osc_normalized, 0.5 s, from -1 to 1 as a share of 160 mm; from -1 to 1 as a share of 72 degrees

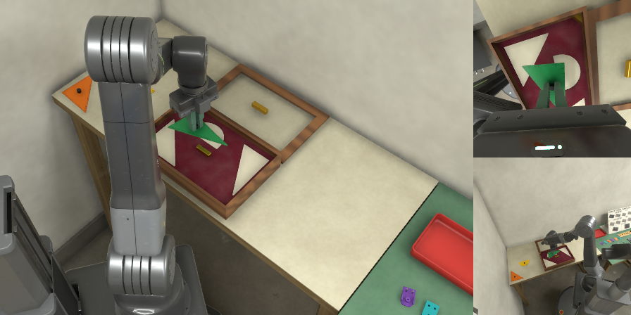R 243 384 104, -2 -3 -100, 91 41 -3, 9. Base. Camera 109 -518 1148, 16 59 -79, 97 -25 0

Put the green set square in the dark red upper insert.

[0.366, -0.359, -0.113, -0.006, 0.002, -0.579, 0.99, 0.000, 0.000, 0.000]
